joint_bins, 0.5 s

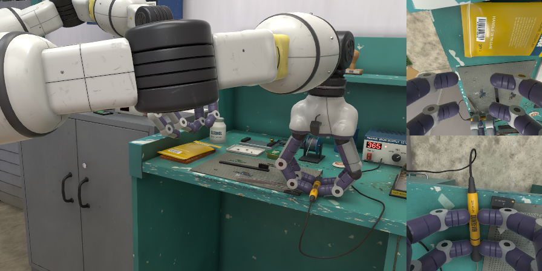R joints 104 37 -100 61 -81 92 76, 898 -474 -1, 0 0 -100, -61 79 0, 9, tips 29 -18 210, 29 17 210, -29 19 209, -29 -15 210. L joints 119 10 -105 90 -69 55 99, 711 -173 99, 19 -41 -89, 92 39 2, 52, tips 29 38 215, 29 -39 217, -29 -39 217, -29 40 217. Torso joints 368. Camera 240 -1140 354, 45 86 -24, 89 -46 2

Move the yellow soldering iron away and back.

128 128 128 128 128 128 128 0 128 121 132 128 140 135 128 139 133 128 117 134 133 143 129 145 128 129 131 68 128 129 130 128 128 128 128 128 128 128 128 128 128
